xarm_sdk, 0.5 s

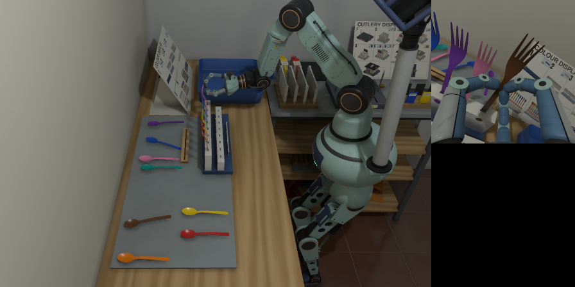R 566 -201 1036, 98 13 -15, 12 -99 -2, 6, tips 0 -14 132, 7 6 130, -7 6 130. Base. Camera 531 1266 1973, -1 -76 -65, -100 0 2
arm.set_servo_cartesian([565.7, -201.0, 1036.4, -172.8, -81.2, 0.0])
arm.set_gripper_position(34)
arm.move_thumb(0.0, -14.3, 131.8)
arm.move_index(6.7, 5.7, 129.7)
arm.move_middle(-7.4, 5.9, 130.2)
base.move(0.0, 0.0, 0.0)

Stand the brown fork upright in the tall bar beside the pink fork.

arm.set_servo_cartesian([565.6, -201.0, 1027.7, -172.6, -81.2, -0.2])
arm.set_gripper_position(0)
arm.move_thumb(0.0, -9.4, 128.8)
arm.move_index(5.2, 3.2, 127.6)
arm.move_middle(-4.7, 2.2, 127.8)
base.move(0.0, 0.2, 0.0)
